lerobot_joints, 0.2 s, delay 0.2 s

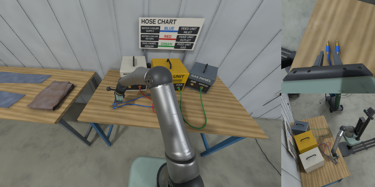R joints -22 44 18 88 17 46 -90, 478 417 898, -18 39 -91, 91 41 0, 30. Torso joints 502. Camera 13 158 1515, 70 7 -71, 10 -99 0
{"j1.pos": -22.3, "j2.pos": 43.7, "j3.pos": 18.4, "j4.pos": 88.5, "j5.pos": 16.9, "j6.pos": 45.7, "j7.pos": -90.3, "grip.pos": 27, "t1.pos": 501.6}

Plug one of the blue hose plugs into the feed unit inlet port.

{"j1.pos": -24.0, "j2.pos": 46.9, "j3.pos": 18.3, "j4.pos": 89.2, "j5.pos": 17.0, "j6.pos": 40.6, "j7.pos": -89.1, "grip.pos": 27, "t1.pos": 501.7}
